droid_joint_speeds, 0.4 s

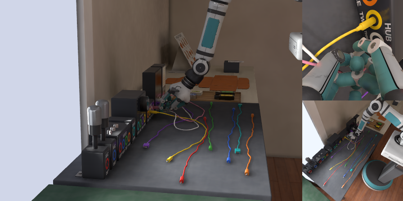R joints -3 61 105 4 -24 70, 678 22 36, 61 0 -79, 25 -95 19, 16, tips 0 13 125, 15 -6 146, 9 14 146, 15 -11 103, 22 8 80. Torso joints 813. Base. Camera 359 1984 519, 19 -96 -21, -98 -19 0

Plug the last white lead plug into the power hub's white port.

[0.04, 0.01, -0.13, -0.24, 0.21, 0.13, 0.85, 0.000, 0.000, 0.000, 0.000, 0.000, 0.000, 0.000, 0.000, 0.000, 0.000, 0.000, 0.000, 0.000, 0.000, 0.000, 0.000, 0.000, 0.000, 0.000]
